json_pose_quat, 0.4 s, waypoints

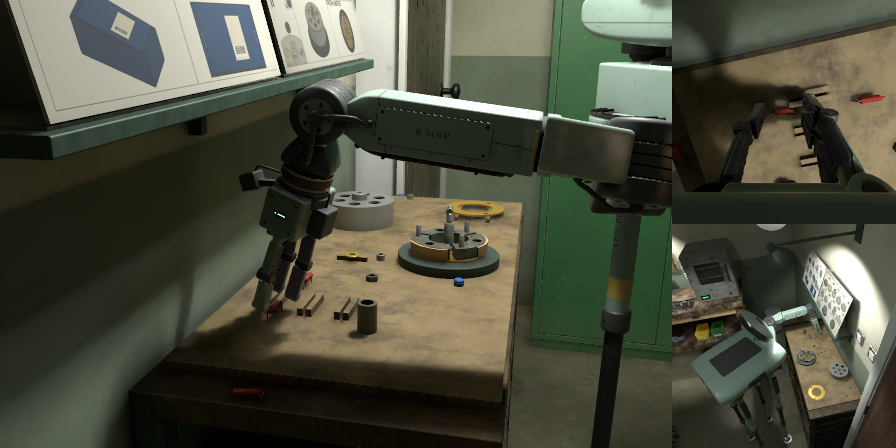R 809 63 910, 22 -22 -95, -70 -71 0, 46. Camera 995 932 1244, -28 -92 -27, -95 30 -1
{"arm": {"position": [0.809, 0.063, 0.910], "rotation": [0.061, 0.914, -0.374, 0.145], "gripper": 0.046}}

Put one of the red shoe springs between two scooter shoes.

{"arm": {"position": [0.811, 0.063, 0.904]}}
